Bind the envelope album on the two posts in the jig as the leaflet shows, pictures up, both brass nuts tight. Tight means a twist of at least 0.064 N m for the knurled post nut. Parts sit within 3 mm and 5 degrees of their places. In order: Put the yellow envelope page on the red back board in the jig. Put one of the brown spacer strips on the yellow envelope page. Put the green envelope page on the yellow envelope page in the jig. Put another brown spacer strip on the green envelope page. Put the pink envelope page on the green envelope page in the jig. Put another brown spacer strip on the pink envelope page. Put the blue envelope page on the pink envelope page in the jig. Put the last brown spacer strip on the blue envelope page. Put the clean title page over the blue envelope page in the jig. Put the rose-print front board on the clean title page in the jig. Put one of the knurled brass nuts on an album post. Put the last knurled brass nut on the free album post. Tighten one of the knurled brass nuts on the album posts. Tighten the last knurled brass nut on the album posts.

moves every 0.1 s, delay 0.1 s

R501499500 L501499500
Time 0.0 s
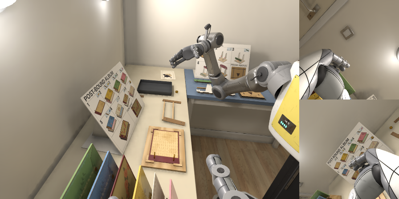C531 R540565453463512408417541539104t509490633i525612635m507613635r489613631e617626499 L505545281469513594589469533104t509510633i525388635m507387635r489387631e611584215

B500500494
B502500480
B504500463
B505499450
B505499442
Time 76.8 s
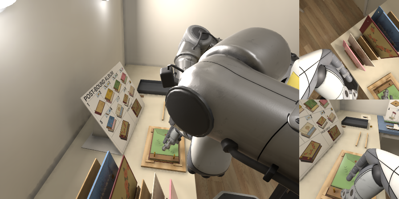C531 R518625379452588499516510598010t515532634i516570636m507547580r489543571e543540425 L524571322509565576508424564010t515469634i517431635m507453580r489457571e576527234

R502478493
R502488497
hold
hold
hold
hold
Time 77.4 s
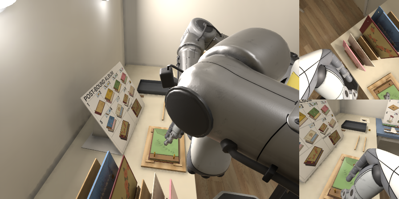C531 R519617376453588499516510598010t515532634i516569636m507547580r489543571e545534424 L524571322509565576508424564010t515469634i517431635m507453580r489457571e576527234

Ri500501500
Rt499494501i500509501m499500507
Rt497480503i502523503m499504526
Rt495467501i505534501m498529547
Rt495466497i508532497m497554546
Rt497477496i507521496m498553526
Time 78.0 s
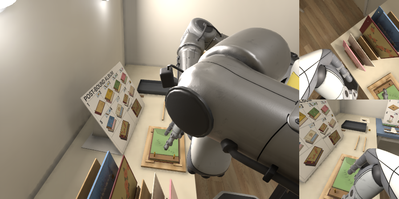C531 R519617376453588499516510598057t511507637i519598638m504561620r489543571e545534424 L524571322509565576508424564010t515469634i517431635m507453580r489457571e576527234

Rm503538507
Rm503518500
hold
R500499502499499500500t500501501i501498501m501495500
R498499505497494502500t501505501i501494501m500490500
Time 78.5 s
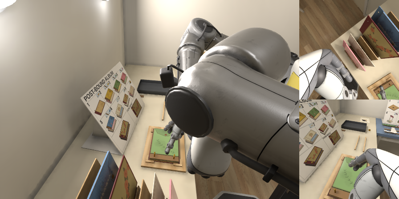C531 R519617376453588499516510598104t509490633i525612635m506612635r489543571e545534424 L524571322509565576508424564010t515469634i517431635m507453580r489457571e576527234

R497500508495489505500t501509501i500491501m500488500
R496500511494486507500t502510501i500490500m500490500
R495499511494485507500t501507500i500491499m500490500
R496499509494484506500i500491500m500490500
R498500505493484507500t501502499i500491500m500489500
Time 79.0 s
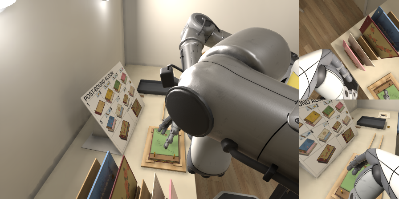C531 R515617380447582478491520598078t511502635i526598636m507594635r489543571e546531435 L524571322509565576508424564010t515469634i517431635m507453580r489457571e576527234

R500501501493484507500t501505500i500490500m500489500
R503501497494485507500t501509500i500490500m500489500
R506501492494485507500t502510500i500490500m500489500
R507502488493484507500t502509500i500490500m500489500
R508502487493484507500t502509500i500489500m500489500e501502508
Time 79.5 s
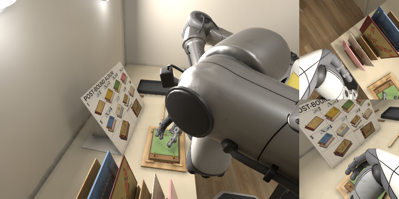C531 R516618376447570452460529587052t512512634i526582636m507577636r489543571e548530446 L524571322509565576508424564010t515469634i517431635m507453580r489457571e576527234

R508501488493484507500t502510500i500489500m500495500e501504509
R508501487493484507500t502511500i500494500m500496500
R507502487493485506500t502511500i500494500
R507502486493485506500t502511500i500496500
R506502484493484507500t500502499i500496499m500498499
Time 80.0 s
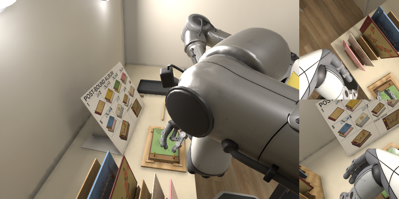C531 R520619368457557430433532567026t515527634i526570636m506568636r489543571e548533451 L524571322509565576508424564010t515469634i517431635m507453580r489457571e576527234

R506504481493484507500t500500499m500499500
R505505476494486507500t500502500e495518500
R502509466495489505500e491520484
R499511461496493503500e488521474
R498509467498497502500t500501500m500499499
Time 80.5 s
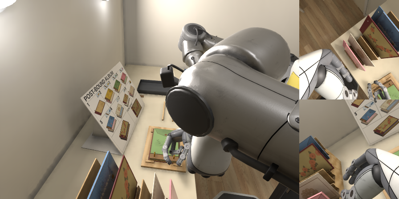C531 R522622352472545415415530544019t515532634i526566635m506567636r489543571e546542451 L524571322509565576508424564010t515469634i517431635m507453580r489457571e576528234

R498506478t500505499i500498500m500497499r500500498
R499503490t500502500i500501501m500501500r499500500
Rt500503500i499500500m500499500r500500499
Rt500499500i500501500m500502500r500500501
Rt500499500
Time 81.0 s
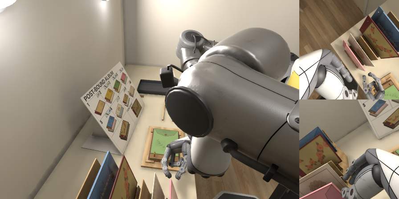C531 R521624344473543414414529542015t516535634i525566635m506566635r489543570e543547443 L524571322509565576508424564010t515469634i517431635m507453580r489457571e576527234

Re500505504
Re500522515
Re502540527
R501499502e504548528
Re506550526
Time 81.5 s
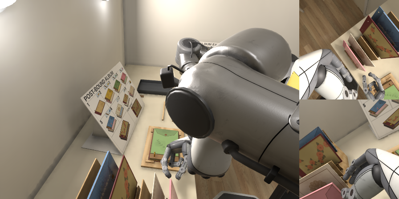C531 R521624344473544414414529542017t516534634i526567635m506567635r489543571e543556448 L524571322509565576508424564010t515469634i517431635m507453580r489457571e576527234

Re509552524
Re512554519
Re514553515
Re517555512
Re519555508
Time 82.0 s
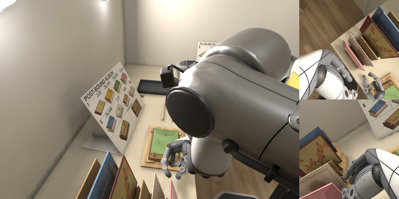C531 R521624344473544415414529542017t516534634i526567635m506567635r489543571e548583459 L524571322509565576508424564010t515469634i517431635m507453580r489457571e576527234

Re522555504
Re518542501
hold
hold
hold
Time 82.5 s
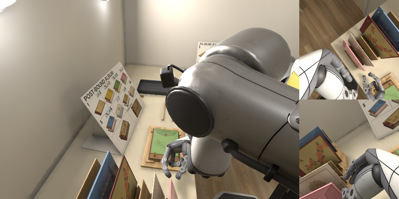C531 R521624344473544414414529542017t516534634i526567635m506567635r489543571e557605461 L524571322509565576508424564010t515469634i517431635m507453580r489457571e576527234

hold
R500499494
R499500487500500499500
R499500483
R499499482
R499499483500499500500
